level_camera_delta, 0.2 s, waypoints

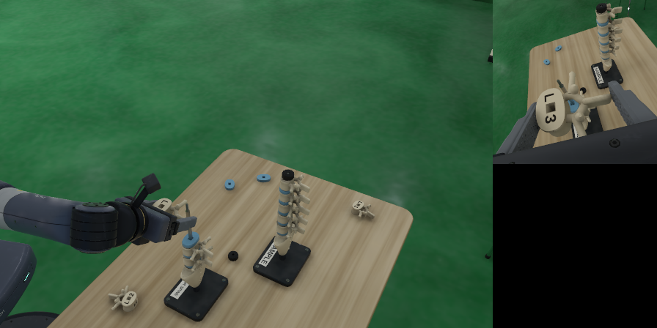R -152 691 689, 41 57 71, 86 0 -50, 83. Base. Camera 1089, 0 63 77, 100 0 0

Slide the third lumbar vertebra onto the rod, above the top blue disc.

R501515502500500500494 B500500500
